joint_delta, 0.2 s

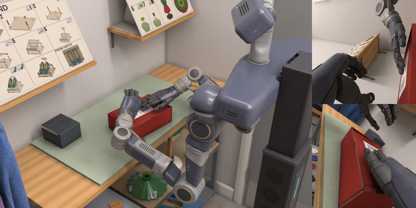R joints 32 21 -34 100 54 -80 -48, 486 -87 48, 17 26 -95, 49 82 31, 29, tips 55 104 74, 27 143 97, 4 153 103, -19 143 99, -40 123 85. L joints 9 13 1 96 92 -67 -117, 532 69 169, 80 -52 -30, 21 71 -67, 43, tips 15 -18 125, 21 -77 126, 4 -75 125, -12 -77 122, -28 -78 110. Torso joints 545. Base. Camera -408 1090 1033, 52 -67 -53, -79 -61 0

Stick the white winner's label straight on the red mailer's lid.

R479515479487477505532485t501500500i500500500m501492508r501499502l500502498 L511528503538476489572544t500524500i500474500m500473500r500479500l500480495
